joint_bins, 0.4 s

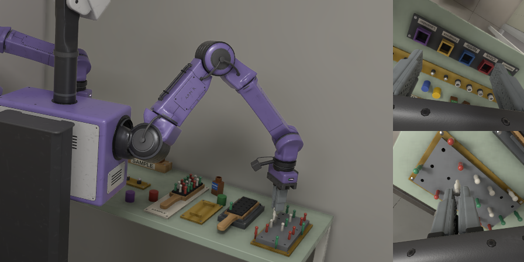R joints 154 20 -52 108 26 -48 -1, 316 -585 114, 0 -1 -100, 77 64 0, 9. L joints 144 44 61 130 99 92 -127, 337 120 232, 0 0 -100, -13 99 0, 94. Torso joints 768. Base. Camera -1308 -760 847, 92 26 -31, 30 -95 10

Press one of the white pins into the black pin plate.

125 91 160 155 145 136 167 0 128 128 128 129 128 128 129 255 128 128 128 128
